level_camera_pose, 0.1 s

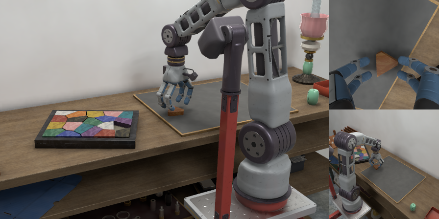R 43 577 1452, 0 100 0, -65 0 -76, 59, tips 19 -37 138, 18 38 138, -18 38 138, -18 -37 138. Camera 620, 0 38 93, 100 -1 0
R511644613500600500435500424059t500500500i500500500m500500500r500500500

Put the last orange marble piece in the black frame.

R511647613500600500434500425050t500505493i500495493m500495493r500505493
